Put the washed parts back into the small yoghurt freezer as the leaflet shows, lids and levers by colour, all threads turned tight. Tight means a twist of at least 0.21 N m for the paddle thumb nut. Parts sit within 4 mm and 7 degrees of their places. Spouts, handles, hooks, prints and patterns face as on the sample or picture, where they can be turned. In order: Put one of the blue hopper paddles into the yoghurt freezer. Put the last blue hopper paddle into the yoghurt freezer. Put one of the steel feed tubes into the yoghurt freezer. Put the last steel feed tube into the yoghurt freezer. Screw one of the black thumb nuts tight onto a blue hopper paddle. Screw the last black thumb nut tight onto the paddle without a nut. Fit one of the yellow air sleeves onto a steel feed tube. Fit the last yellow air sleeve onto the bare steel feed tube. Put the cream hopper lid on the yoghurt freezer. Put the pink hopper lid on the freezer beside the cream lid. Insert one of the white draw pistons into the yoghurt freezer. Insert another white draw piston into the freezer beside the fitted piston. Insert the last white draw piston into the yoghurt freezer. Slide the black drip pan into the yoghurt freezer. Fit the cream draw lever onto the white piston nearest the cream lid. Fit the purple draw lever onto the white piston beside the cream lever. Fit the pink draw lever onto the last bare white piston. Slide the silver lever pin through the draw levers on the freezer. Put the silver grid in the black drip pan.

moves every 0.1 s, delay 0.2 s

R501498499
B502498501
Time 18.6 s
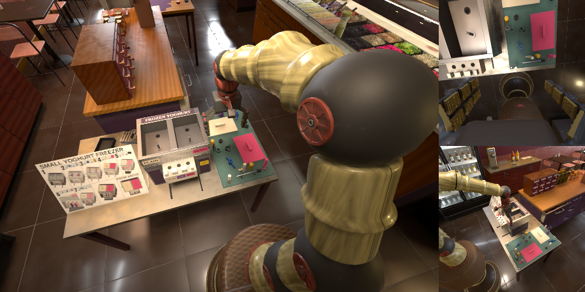C555 R504644376499600500598500521132e534532285

B508494502
R502499500 B517487505
B526481507
B533476509
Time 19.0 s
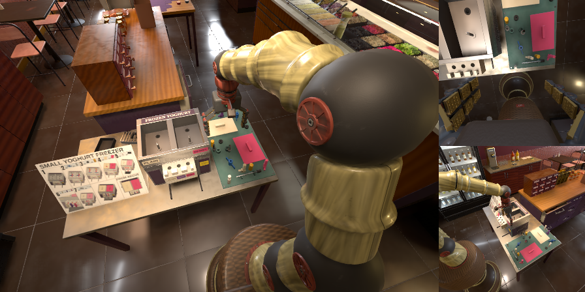C554 R505643378500600501598500521132e535532287

B537473510
B540470512
B541470512
B539471511
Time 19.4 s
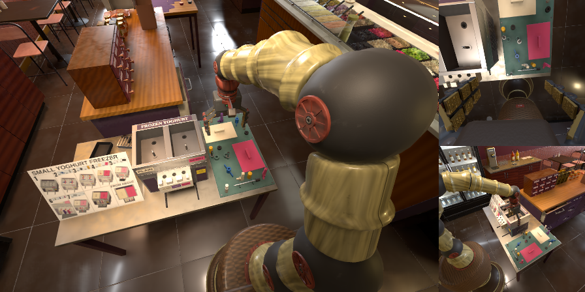C555 R505644377500600500598500521132e534532285

B535474510
B530478508
B522484506
B513491504
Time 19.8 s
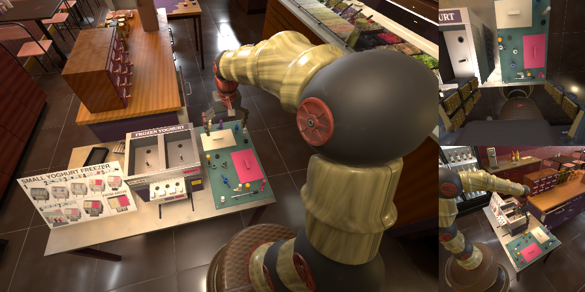C555 R504644376499600500598500521132e533532282

hold
hold
hold
hold
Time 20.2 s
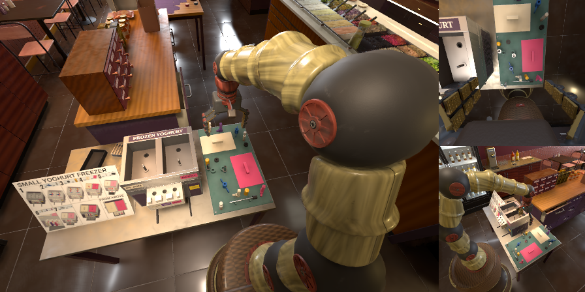C555 R504644376499600500598500521132e534532284

hold
hold
hold
hold
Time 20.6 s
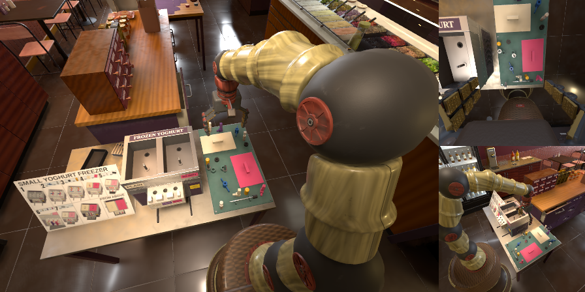C555 R504644377500600500598500521132e534532285

hold
hold
hold
R502502499
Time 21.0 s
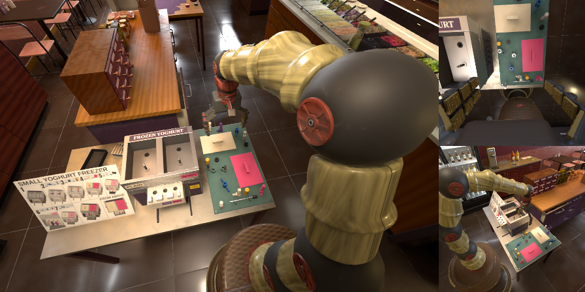C555 R504644377500600500598500521132e534532285

R501508499e499510504
R501515499e499519503
R501523499e499525504
R502525499e499525505
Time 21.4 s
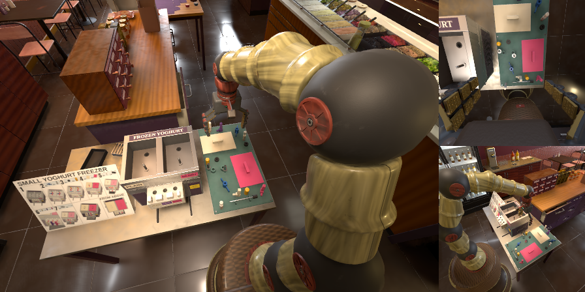C555 R504645377500600500598500521132e534531285

R502525499e499524505
R501522499e499524504
R501521499e499524504
R501520499e499524503
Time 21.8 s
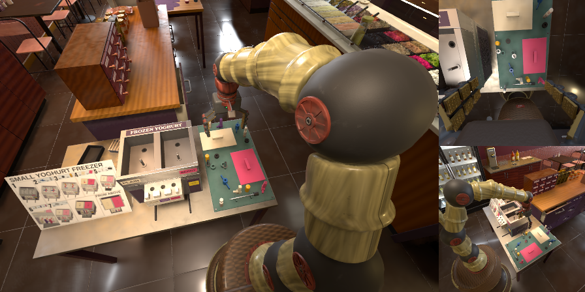C555 R504646377500600500598500521132e534532286

R502520499e499524503
R501521499e499524503
R501521499e499524503
R501519499e499523503
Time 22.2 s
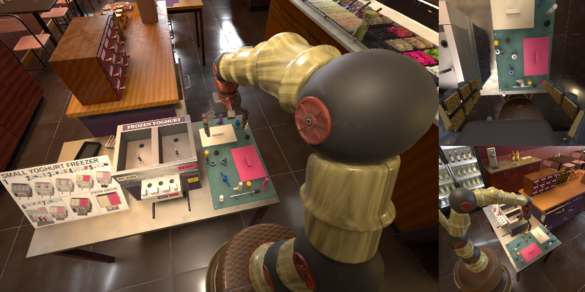C555 R504646377500600500598500521132e534532286

R502513499e500521501
R502506499
R501500499
hold
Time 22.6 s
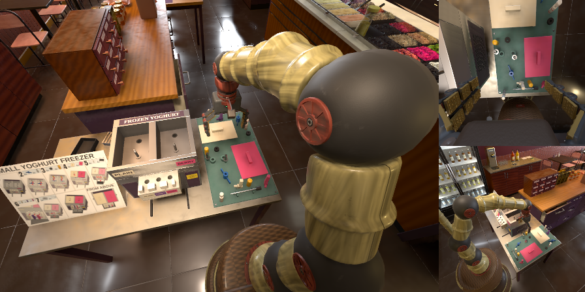C555 R504644376500600500598500521132e534532285

hold
hold
hold
R502509496500500500460
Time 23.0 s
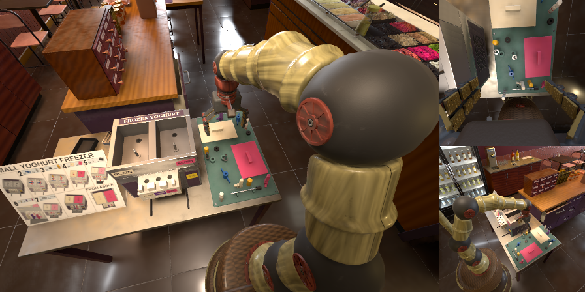C555 R504644377500600500598500521132e534532285

R502521492500499500460
R503535488500499500460
R503542487
R503547485500499501500
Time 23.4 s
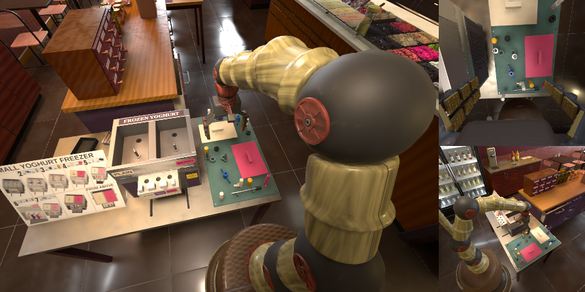C555 R504652374500600500598500522132e534533286

R503549484500498501460
R503549484501498501460
R503549484501498500460
R503548485501499500460
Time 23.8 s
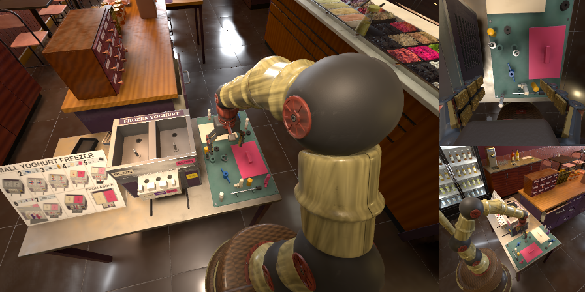C555 R505672369499600500597501523109e532537291

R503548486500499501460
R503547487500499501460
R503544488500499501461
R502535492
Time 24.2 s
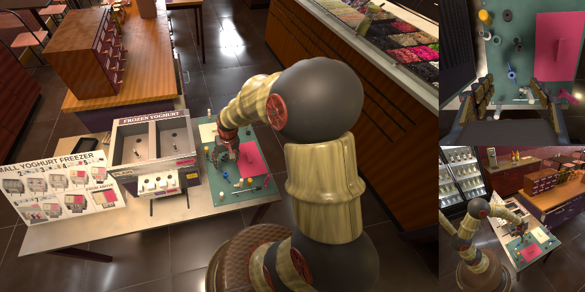C555 R506692363499600500597501525072e529543300

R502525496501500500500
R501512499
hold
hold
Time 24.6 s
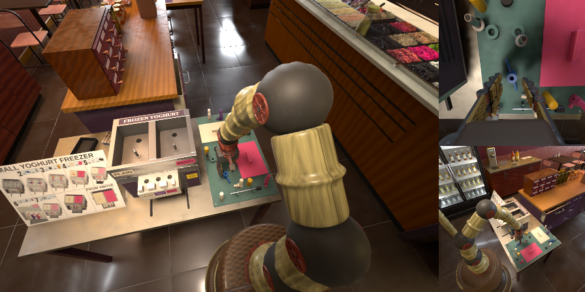C555 R507704361499600500597501525042e526548306

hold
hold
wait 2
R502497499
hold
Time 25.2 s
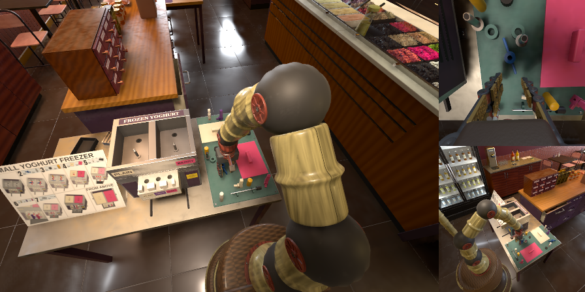C555 R506704361499600501597501525042e526548306

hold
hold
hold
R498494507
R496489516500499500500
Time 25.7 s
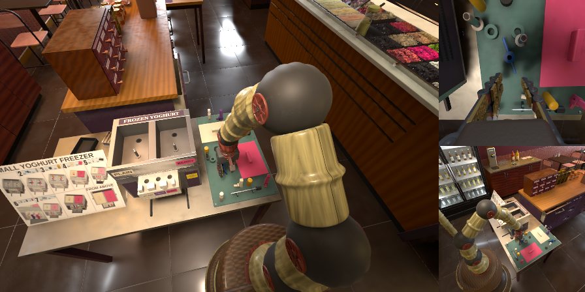C555 R507703361499600501597501525042e526547306

R493489526
R492495529500499500500
R494504523500499500500
R497509514
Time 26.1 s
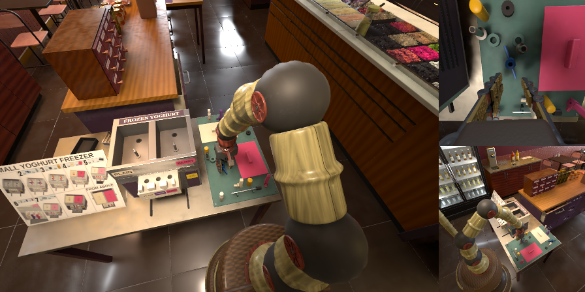C554 R504701369499600501597501526042e525549310

R500508504
hold
hold
hold
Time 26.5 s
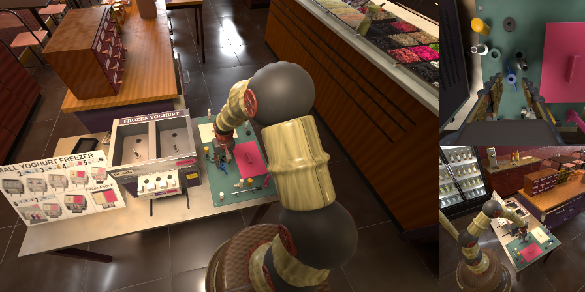C555 R503704373499600500596500527042e524551313

hold
R500505500
R500511500
R500514499
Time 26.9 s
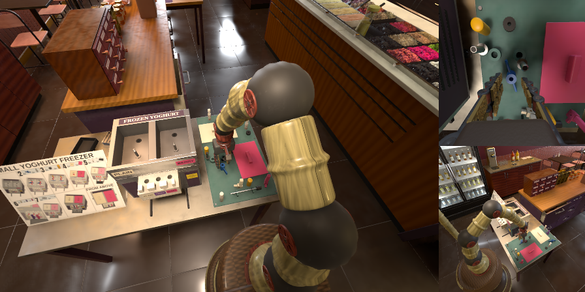C555 R503704374499600501596500527042e524552313

R500511499
R501506499
hold
hold
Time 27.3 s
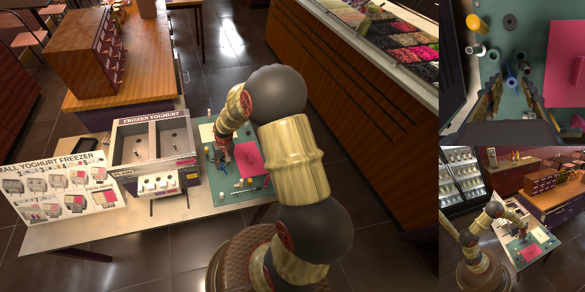C555 R503709374499600500596500527042e523555316

hold
R501499499500500500460
R501499499500500500460
R501498499500500500460
hold
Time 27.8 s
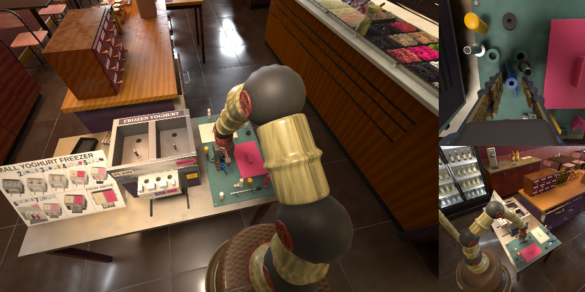C555 R503710374499600501596500527042e523555316

hold
R501499500500500501462
hold
hold
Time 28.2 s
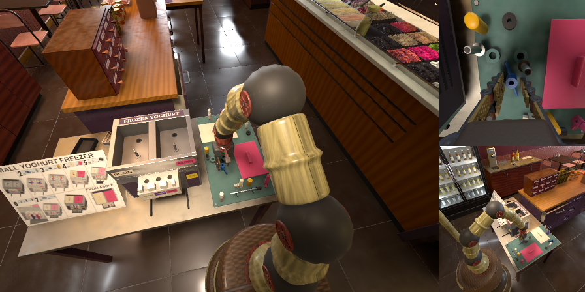C555 R503709374499600501596500527027e523554316

R501499499
hold
hold
hold
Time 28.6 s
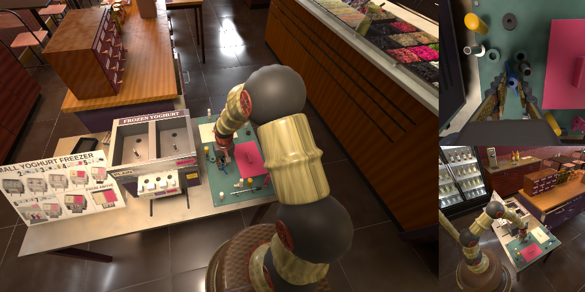C555 R503710374499600501596501527023e523554316

hold
hold
R501485499500499500500
R500470499500498500500
R497452500500497500500
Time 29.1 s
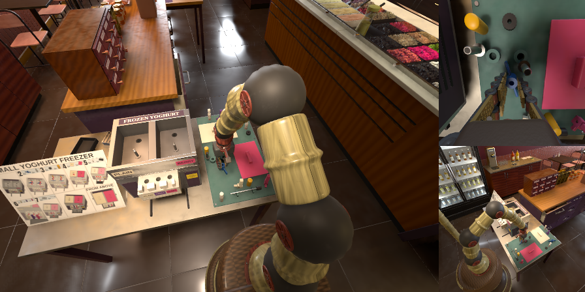C555 R503709374499600501596501527023e523554315

R495445498500495500500
R492440499500494500500
R490439498499493500500
R487439499499492500500
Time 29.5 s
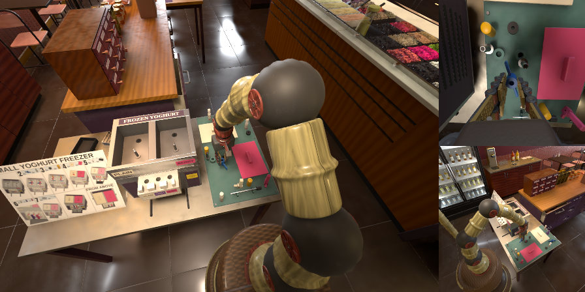C555 R501691373499600501595501532023e527544303

R486439499500492500500
R485440498500492500500
R484440497499491500500
R482440496499491500500
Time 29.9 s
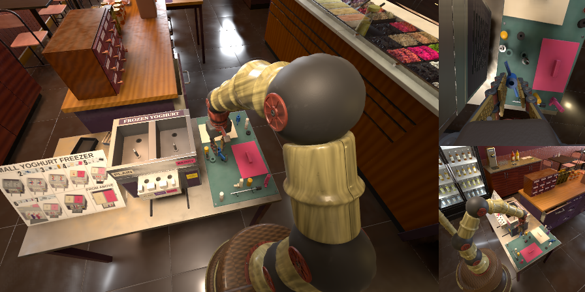C555 R495664373499600501590500543023e529536291

R480441497500490500500
R475444496500489500500
R469449496499487500500
R458463494499484500500
